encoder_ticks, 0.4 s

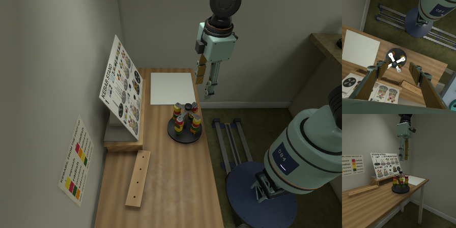R joints 29 14 126 0 40 151, 505 -264 320, 1 -1 -100, 0 100 -1, 80. Torso joints 158. Base. Camera 821 286 874, -20 -61 -77, -96 26 5
2379,2206,3477,2050,2500,3761,80,158,0,0,2048

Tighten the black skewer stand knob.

2379,2186,3475,2050,2532,3761,80,158,0,0,2048
